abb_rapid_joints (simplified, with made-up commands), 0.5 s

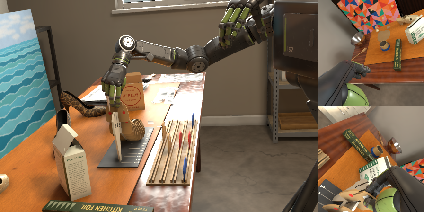R joints 58 29 -16 57 62 -81 -62, 651 -310 232, 21 -4 -98, 53 84 7, 0, tips 15 40 125, 24 53 126, 6 55 125, -10 43 56, -22 42 51. L joints 115 50 -76 114 85 -98 63, 443 184 484, 0 0 -100, -100 0 0, 96, tips 15 12 123, 21 -106 124, 4 -106 125, -13 -107 122, -28 -104 102. Torso joints 456. Base. Camera 967 943 625, -34 -89 -31, -92 38 -8
T_ROB_R: MoveAbsJ [57.6,29.1,-16.2,56.8,62.2,-81.0,-61.6], v10, fine, tool0;
T_ROB_R: g_MoveTo 0.0;
T_ROB_R: Set_thumb [14.6,39.7,124.6];
T_ROB_R: Set_index [24.0,53.4,126.0];
T_ROB_R: Set_middle [6.1,54.5,125.1];
T_ROB_R: Set_ring [-10.0,43.0,55.9];
T_ROB_R: Set_little [-21.7,41.6,50.7];
T_ROB_L: MoveAbsJ [114.6,49.7,-75.6,113.8,84.6,-97.7,62.8], v10, fine, tool0;
T_ROB_L: g_MoveTo 96.0;
T_ROB_L: Set_thumb [15.1,12.0,123.1];
T_ROB_L: Set_index [21.1,-105.6,124.2];
T_ROB_L: Set_middle [4.0,-106.2,125.3];
T_ROB_L: Set_ring [-12.5,-106.9,121.5];
T_ROB_L: Set_little [-28.1,-104.4,102.2];
Set_torso [455.6];
Set_base [0.0,0.0,0.0];

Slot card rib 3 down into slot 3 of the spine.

T_ROB_R: MoveAbsJ [56.4,28.8,-16.1,56.3,62.1,-79.6,-62.5], v30, fine, tool0;
T_ROB_R: Set_thumb [16.6,51.9,119.5];
T_ROB_R: Set_index [22.6,47.0,123.0];
T_ROB_R: Set_middle [5.7,48.7,122.2];
T_ROB_R: Set_ring [-10.1,43.3,55.7];
T_ROB_R: Set_little [-21.4,41.6,50.6];
Set_base [-0.1,-0.1,0.0];
